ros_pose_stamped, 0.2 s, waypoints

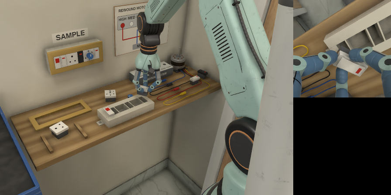R 443 -226 950, 0 2 -100, 97 25 1, 19, tips 0 -16 146, 17 10 146, -15 8 146. Base. Camera -56 456 1470, 49 -67 -56, -79 -61 5
pose: {position: {x: 0.4434, y: -0.2258, z: 0.9496}, orientation: {x: -0.613, y: -0.790, z: -0.008, w: 0.006}}
gripper: {position: 0.0190}
thumb: {thumb_x: 0.0000, thumb_y: -0.0156, thumb_z: 0.1456}
index: {index_x: 0.0172, index_y: 0.0095, index_z: 0.1461}
middle: {middle_x: -0.0152, middle_y: 0.0082, middle_z: 0.1462}
base: {forward: 0.0000, left: 0.0000, turn_left: 0.000}

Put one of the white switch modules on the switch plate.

pose: {position: {x: 0.4562, y: -0.1866, z: 0.9498}, orientation: {x: -0.676, y: -0.737, z: -0.010, w: 0.009}}
gripper: {position: 0.0043}
thumb: {thumb_x: 0.0000, thumb_y: -0.0059, thumb_z: 0.1410}
index: {index_x: -0.0007, index_y: 0.0022, index_z: 0.1371}
middle: {middle_x: 0.0027, middle_y: 0.0017, middle_z: 0.1372}
base: {forward: 0.0001, left: -0.0001, turn_left: 0.000}
